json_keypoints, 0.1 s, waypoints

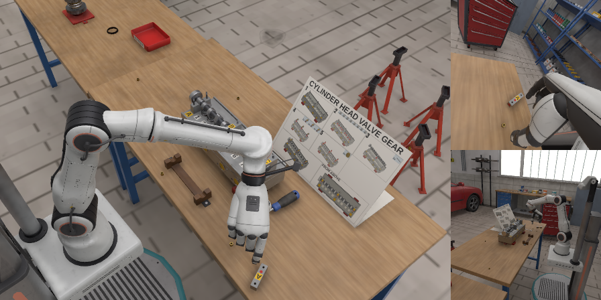R 406 -394 99, 0 0 -100, -73 -69 -1, 64, tips 21 8 176, 22 125 178, 9 62 105, -14 57 94, -30 55 85. Base. Camera -43 -783 1178, 43 49 -76, 75 -66 0
{"arm": {"points": [405.8, -395.0, 219.1, 436.9, -365.6, 99.3, 375.5, -423.4, 98.9], "thumb": [21.2, 7.6, 176.5], "index": [21.6, 124.9, 178.0], "middle": [8.8, 61.7, 105.1], "ring": [-13.8, 57.1, 93.8], "little": [-30.3, 55.3, 84.8]}, "base": [0.0, 0.0, 0.000]}

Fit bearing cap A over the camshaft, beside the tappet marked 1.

{"arm": {"points": [392.2, -418.4, 205.2, 426.8, -394.0, 85.2, 356.8, -441.6, 85.2], "thumb": [21.3, 7.1, 176.5], "index": [20.6, 125.5, 177.9], "middle": [8.8, 61.7, 105.2], "ring": [-13.8, 56.8, 93.5], "little": [-30.1, 55.4, 84.9]}, "base": [-0.3, -0.6, 0.000]}
